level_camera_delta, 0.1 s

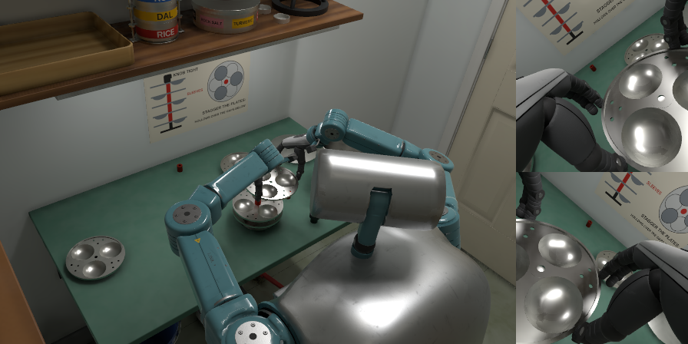R 141 853 1103, -11 99 -11, -70 0 71, 70, tips 15 5 125, 21 89 125, 4 89 125. L 27 853 1005, 12 99 8, 62 -1 -78, 69, tips 11 -5 124, 20 -89 125, 4 -89 125. Base. Camera 1042, 4 62 78, 100 -6 0

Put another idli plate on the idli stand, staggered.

R477501522500501501485t508504500i500499500m500500500 L482500525501501500499t504499501i501502500m500501500
